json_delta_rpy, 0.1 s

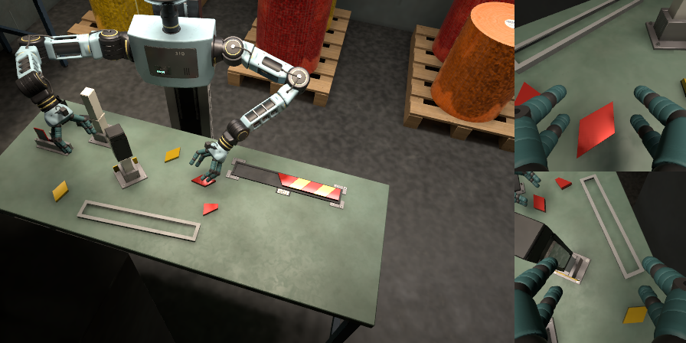R 485 -273 277, 31 49 -82, 85 -53 0, 90, tips 19 -53 131, 19 53 131, -19 53 131, -19 -53 131. L 444 128 77, 45 -64 -62, -82 -58 0, 72, tips 19 44 131, 19 -44 131, -19 -44 131, -19 44 131. Base. Camera 1340 310 1297, -60 3 -80, -2 100 5

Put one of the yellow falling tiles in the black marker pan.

{"right": {"position": {"x": 3.9, "y": -12.4, "z": -18.3}, "rotation": {"roll": -0.2, "pitch": 0.0, "yaw": -0.6}}, "left": {"grip": 0.65}}
